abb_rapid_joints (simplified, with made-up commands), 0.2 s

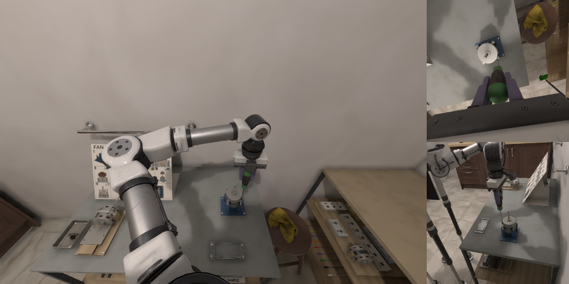R joints -27 103 80 117 75 93 107, 591 -233 267, 1 0 -100, -32 -95 0, 29. Torso joints 659. Base. Camera 255 -20 707, 79 -19 -58, -23 -97 0
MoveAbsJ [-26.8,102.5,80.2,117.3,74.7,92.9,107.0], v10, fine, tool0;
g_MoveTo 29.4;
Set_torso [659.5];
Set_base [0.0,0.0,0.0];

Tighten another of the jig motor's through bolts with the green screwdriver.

MoveAbsJ [-26.9,104.3,81.7,117.3,73.7,90.9,76.5], v40, fine, tool0;
g_MoveTo 0.0;
Set_torso [660.5];
